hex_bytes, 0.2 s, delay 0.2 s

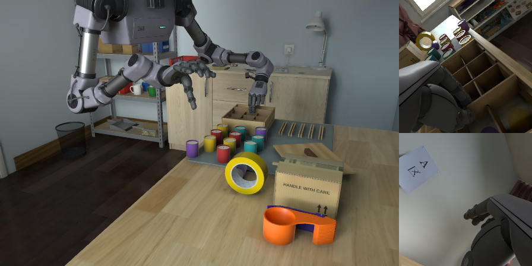R 2 200 892, 49 53 -69, 40 -84 -36, 96, tips 15 -12 123, 26 105 124, 5 106 125, -16 106 122, -40 102 103. L 245 427 1465, -6 100 -4, 39 6 92, 0, tips 15 -41 124, 21 -54 125, 5 -54 125, -12 -43 55, -28 -40 51. Base. Camera 496, -1 35 94, 100 2 0

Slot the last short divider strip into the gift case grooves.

80080080080080080000080080080080080080080080080080080080080080080080180282580080080EFE7800800800800800800800800800800800800800800800800800800
